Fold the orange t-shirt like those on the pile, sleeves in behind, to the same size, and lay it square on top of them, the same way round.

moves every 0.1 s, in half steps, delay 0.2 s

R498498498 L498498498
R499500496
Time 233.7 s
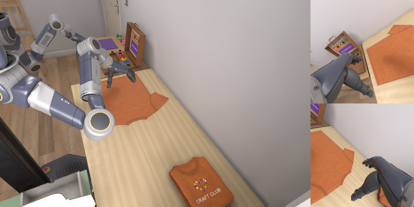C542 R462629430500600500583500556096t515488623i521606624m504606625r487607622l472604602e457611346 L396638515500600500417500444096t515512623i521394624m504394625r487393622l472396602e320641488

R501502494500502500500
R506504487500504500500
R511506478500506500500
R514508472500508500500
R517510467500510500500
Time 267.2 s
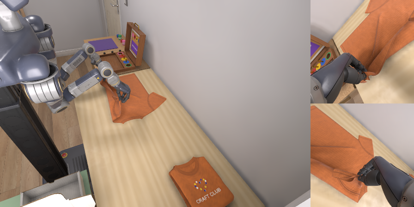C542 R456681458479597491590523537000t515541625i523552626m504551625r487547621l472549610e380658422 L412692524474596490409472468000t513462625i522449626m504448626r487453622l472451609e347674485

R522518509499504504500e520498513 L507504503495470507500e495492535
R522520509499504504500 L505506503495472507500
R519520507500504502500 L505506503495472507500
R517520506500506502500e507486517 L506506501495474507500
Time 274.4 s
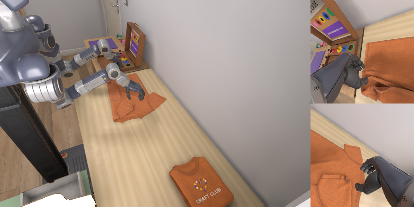C542 R475678460498600499596502529045t515517624i521577625m504577626r488577621l472580609e384656426 L435683539492599487450485415030t515476624i521430625m504431625r487430621l472429609e358665512

R501492496502500498500 L506488499506500497500
hold
hold
hold
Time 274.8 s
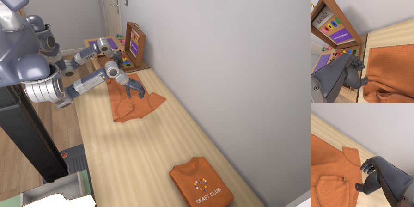C542 R475675460500600500596500529045t515517624i521577625m504577626r488577621l472580609e384656426 L438680541496600493450491414030t515476624i521430625m504431625r487430621l472429609e359665512

L495500497500502500500t500503500i500498500m500498500r500497500l500497500
L493500495500506500500
L489500492500512500500m500498500r500498500e483502496
L484502488502516500500
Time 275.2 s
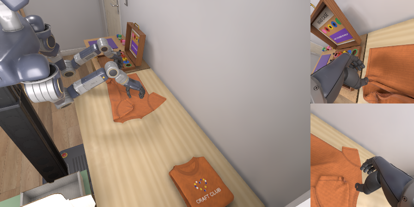C542 R475675460500600500596500529045t515517624i521577625m504577626r488577621l472580609e384656426 L437680540495600493449491415033t515478624i521429625m504429625r487428621l472426609e358665512

R498498498 L480502485502520498500
L477502481500524498500
L473504482502528498500
L471506480502530498500
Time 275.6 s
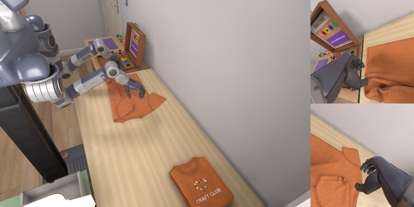C542 R475675460500600500596500529045t515517624i521577625m504577626r488577621l472580609e384655426 L433681537495600494436492423035t515478624i521429625m504428625r487427621l472426609e352668507

L469506478502530498500
L469504478502532498500e474514449
L468504476502534498500e480512448
L468504476502534498500e490514443
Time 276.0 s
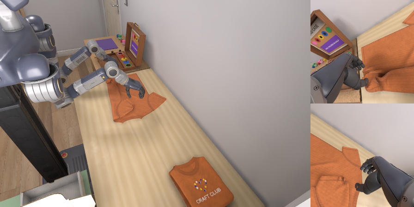C542 R475675460500600500596500529045t515517624i521577625m504577626r488577621l472580609e384655427 L426682533496600496420495441035t515478624i521429625m504428625r487427621l472426609e346671495

L469504478501532496500e506516434
L471504480502530498500e524514430
L473504482502528498500e531510439
L475504483502526498500e531506449
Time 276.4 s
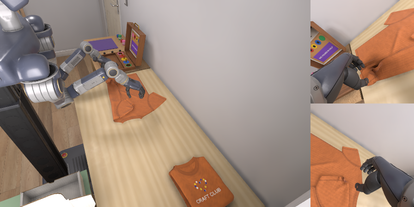C542 R475675460500600500596500529045t515517624i521577625m504577626r488577621l472580609e384655427 L420683529498600498408498462035t515478624i521429625m504428625r487427621l472426609e348675480

L478504485502522500500
L482504487502518500500
L486502490502514500500
L491500491500508500500
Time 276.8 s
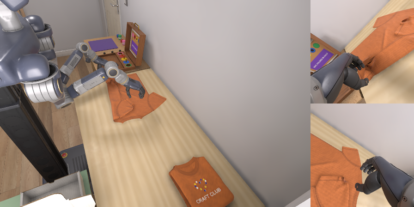C542 R475675460500600500596500529045t515517624i521577625m504577626r488577621l472580609e384655427 L415684526500600500402500478035t515478624i521429625m504428625r487427621l472426609e354675471

L495500497500504500500
L498500498
hold
hold
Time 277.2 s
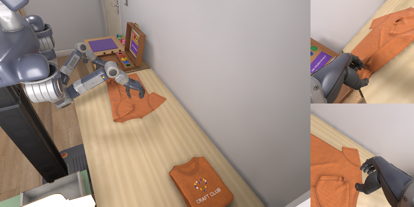C542 R475675460500600500596500529045t515517624i521577625m504577626r488577621l472580609e384655427 L414685526500600500402500483035t515478624i521429625m504428625r487427621l472426609e355675470

R499500496
R497502494
R493508493500502500500
R490514489
R488520486500504500500
R485524482500506498500
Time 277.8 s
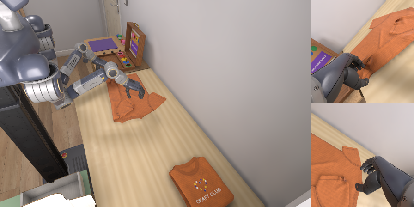C542 R474676459500600500596500528045t515517624i521577625m504577626r488577621l472580609e383657425 L414685525500600500402500482035t515478624i521429625m504428625r487427621l472426609e355675470

R485526478500506498500
R488528471501506496500
R491528465501508494500
R494524460501508492500
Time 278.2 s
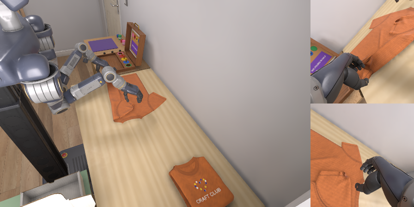C542 R471682455501600500597499524045t515517624i521577625m504577626r488577621l472580609e379661416 L414685525500600500402500482035t515478624i521429625m504428625r487427621l472426609e355675470

R500520460502508490500
R508510458504508485500e500526433
R513502464508508485500e511530426
R515498480514508486500e527530423
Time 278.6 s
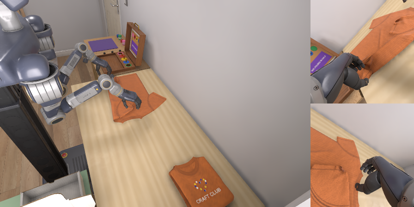C542 R471687447509600502598491518045t515517624i521577625m504577626r488577621l472580609e378667402 L414685525500600500402500482035t515478624i521429625m504428625r487427621l472426609e355675470

R514496498521506491500e543530423
R514494510523504495500e558526425
R513490518524502496500e568520429
R516484526526502498500e579514436
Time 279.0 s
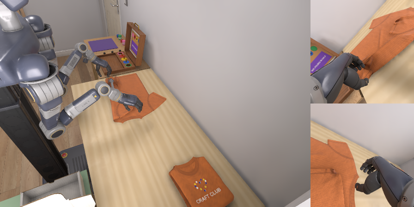C542 R475686445519597513597480511045t515517624i521577625m504577626r488577621l472580609e387673385 L414685525500600500402500482035t515478624i521429625m504428625r487427621l472426609e355675470

R517480532526500498500e589508444
R517490530516494502500e594500454
R517508522499488506500e600492465
R518520515485484508500e601484475
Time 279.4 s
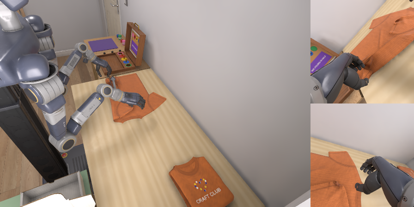C542 R479683452520593531597477507045t515517624i521577625m504577626r488577621l472580609e406675373 L414685525500600500402500482035t515478624i521429625m504428625r487427621l472426609e355675470

R522520511481482509500e600478481
R526510510481484507500e600472489
R528498512483486507500e597466498
R528490514485488506500e592460505
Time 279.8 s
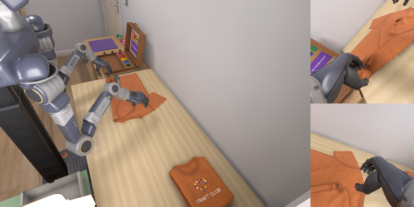C542 R484687455511597523597484521045t515517624i521577625m504577626r488577621l472580609e429670369 L414685525500600500402500482035t515478624i521429625m504428625r487427621l472426609e355675470

R527480516486488504500e587454511
R525472521486490504500e580452519
R522466523488492504500e572450524
R518460526490492503500e562448525
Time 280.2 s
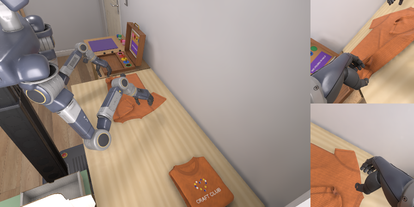C542 R490684458505599512595491531045t515517624i521577625m504577626r488577621l472580609e448660372 L414685525500600500402500482035t515478624i521429625m504428625r487427621l472426609e355675470

R514458524492492503500e555450528
R510456525492494501500e548452527
R508456525494494501500e541454528
R504456524496494503500e534456525
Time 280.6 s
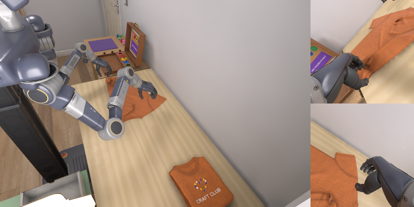C542 R494676464502600504593496537045t515517624i521577625m504577626r488577621l472580609e461649378 L414685525500600500402500482035t515478624i521429625m504428625r487427621l472426609e355675470

R501460520496496503500e528462524
R501464518e521466521
R498470514498496500500e517472518
R498476510e512478512
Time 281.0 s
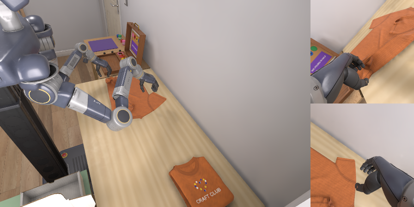C542 R495667469501600501591499540045t515517624i521577625m504577626r488577621l472580609e467640383 L414685525500600500402500482035t515478624i521429625m504428625r487427621l472426609e355675470

R497484508e507486509
R499490504500500502500
R498496500
hold
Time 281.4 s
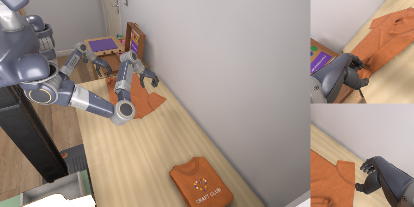C542 R494663472500600500591500542045t515517624i521577625m504577626r488577621l472580609e469637386 L414685525500600500402500482035t515478624i521429625m504428625r487427621l472426609e355675470

hold
R500502500t500502500m500499500r500497500l500496500 L502498500
R502504502t500508499i500496500m500498499 L507500503500498500500
R505508503500502500500t500503500i500497500m500497500 L516500510500496500500e486500528
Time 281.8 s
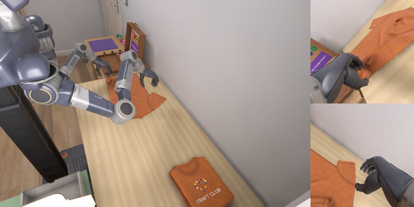C542 R495662472500600500591500542045t515517624i521577625m504577626r488577621l472580609e469637386 L414685525500600500402500482035t515478624i521429625m504428625r487427621l472426609e354675470

R507514505500504498500t500505499i500497500m500498500 L522500515500496500500
R511518508500506498500t501512497i500494499m500495499 L529498518500496500500
R514520510500506500500t500499500i500499500m500499500 L533500521500494500500
R516524512500506500500 L538500525500492500500
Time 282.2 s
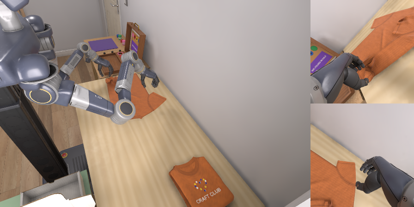C542 R496665473500600500592500540036t515523624i521574625m504574625r488574622l472576609e468637387 L418685528499600500402499480035t515478624i521429625m504428625r487427621l472426609e350675479

R516528512502508500500t499492502 L542500526500492498500
R518530513502508500500 L547500529502492498500
R520532515500508500500 L551502531502490500500
R522532515500508500500 L551502531500490500500
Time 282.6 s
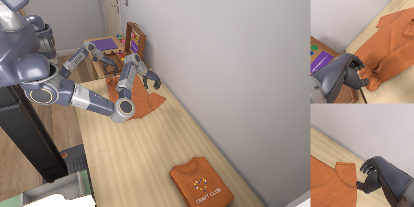C542 R500671476500600500594500535037t515521624i521573625m504573625r488574622l472576609e467639390 L428685534499600499403499474035t515478624i521429625m504428625r487427621l472426609e348672494

R520532515500508500500 L551502533500490498500
R520532515500510498500 L551504533502490498500
R520534515502510498500e497496523 L551506531502490500500
R522532515502508500500 L551510529502490500500
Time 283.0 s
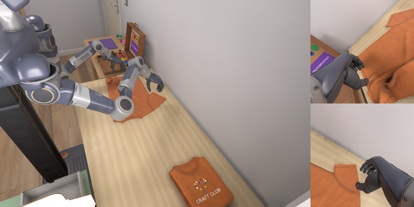C542 R505679480500600499596501529038t515520625i521573625m504573625r488574622l472576609e466639396 L440686542499600499406499467035t515478624i521429625m504428625r487427621l472426609e353668507

R522530513500508500500 L549512529502490498500
R518530513500508500500 L547514529500490498500e529478532
R516528514502508500500 L542516526500492500500e529478530
R516524510502506498500 L538516523502492500500e528484522
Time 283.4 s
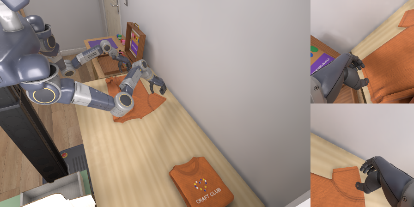C542 R510686484500600499597501522038t515520625i521573625m504573625r488574622l472576609e465638401 L451689549499600500408499460035t515478624i521429625m504428625r487427621l472426609e359663515

R515522508500506498500 L533514519502492498500
R511518508500506500500 L529512516502494498500
R509512505 L522510513502496500500
R507508503502502500500 L513506508500496500500
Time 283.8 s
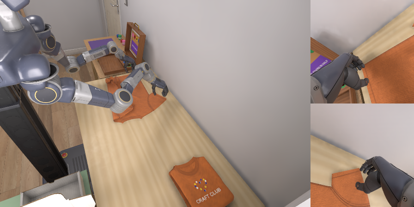C542 R514692487500600500598500517038t515520625i521573625m504573625r488574622l472576609e463637407 L460692555500600500411499455035t515478624i521429625m504428625r487427621l472426609e365660519

R504504501 L508502503
L504500499
hold
hold
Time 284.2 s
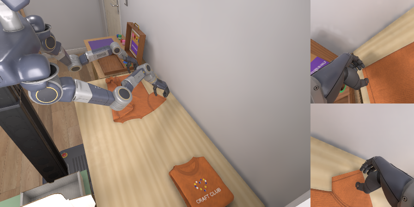C542 R515694488500600500599500516038t515520625i521573625m504573625r488574622l472576609e462637408 L463694557499600499412499453035t515478624i521429625m504428625r487427621l472426609e367659520

R497500496
hold
R500502498 L500502498
R500506498 L500506498
R498510498 L500510498
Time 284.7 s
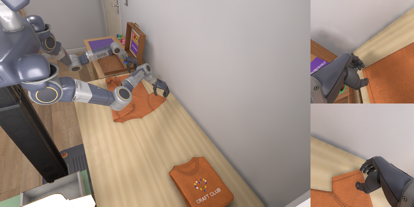C542 R515694488500600500599500516038t515520625i521573625m504573625r488574622l472576609e462637408 L463694557500600500412500453035t515478624i521429625m504428625r487427621l472426609e367659520

R497514496 L500514498
R497518496 L500518498
R497520496 L500518498
R495520497 L500518498
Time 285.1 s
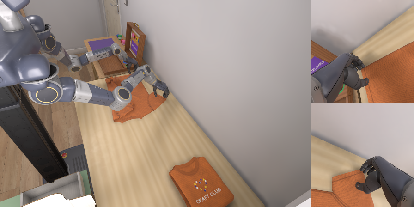C542 R515697488500600500599500516038t515520625i521573625m504573625r488574622l472576609e461638409 L463697557500600500412499453035t515478624i521429625m504428625r487427621l472426609e367660519

R496518499 L500516498
R498512498 L500512498
R500506498 L500508498
hold
